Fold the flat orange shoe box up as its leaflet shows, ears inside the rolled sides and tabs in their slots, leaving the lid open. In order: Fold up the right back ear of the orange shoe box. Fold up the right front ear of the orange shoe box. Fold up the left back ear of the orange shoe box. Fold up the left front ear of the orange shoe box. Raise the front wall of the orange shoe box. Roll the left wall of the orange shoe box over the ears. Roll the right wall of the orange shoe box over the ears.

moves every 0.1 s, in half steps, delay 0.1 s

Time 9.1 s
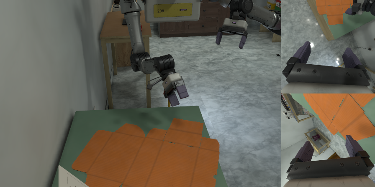C532 R534660486527569433479572566094e495658588 L595616531467582454419501558094e675612588

R461526519530536502500e501498494
R461522519526536503500e501498496
R463516519524534503500e501496496
R465514519522534502500e501498496
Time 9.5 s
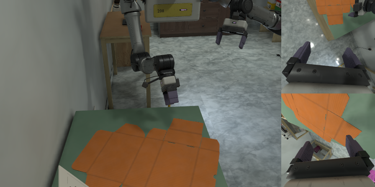C532 R526665490511581443497558582094e495658587 L595616531467582454419501558094e675612588

R469510520520532504500e501498496
R472510519516530503500e501498496
R474506517514528503500e500498498
R474506515511526504500e500498498
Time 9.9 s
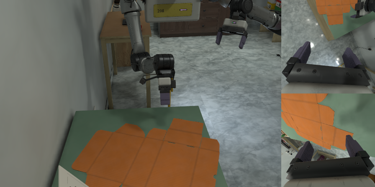C532 R520666494498588452515548587094e495657587 L595616531467582454419501558094e675612588

R479504514511522504500e501500496
R483504513510520502500e500500498
R485502511508516502500e500500498
R488500510505514503500e500498500
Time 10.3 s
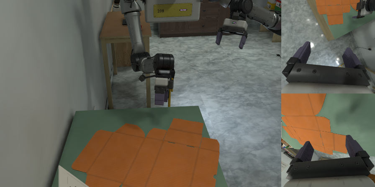C532 R516667497490591459526542587094e495657586 L595616531467582454419501558094e675612588

R490500508504510503500
R495500505502508500500
R497502504
hold
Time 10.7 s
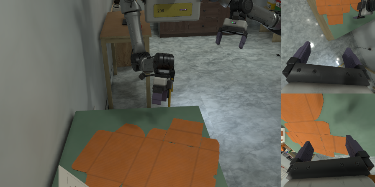C532 R514667498487591462531541586094e496657586 L595616531467582454419501558094e675612588

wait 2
L498500500
L492500500503500507500
L479502502507498516500
L467502501513496525500e493510494
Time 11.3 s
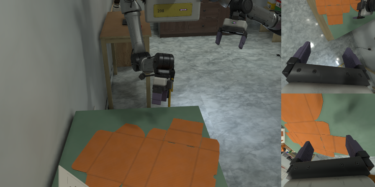C532 R514667498487591461531541586094e496657587 L594616531465582455419497558094e675613588

L455502501519494535500e489512492
L444498503527492546500e486516491
L434492505535488556500e482524490
L426482503544486564500e478528489
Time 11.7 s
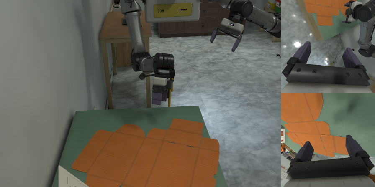C532 R514667498487591461531541586094e496657586 L584616532445576465421466551094e672616586

L423470498552484572500e474532488
L424458494561480580500e469536490
L427446487572478586500e468538489
L437436477583478591500e463540490
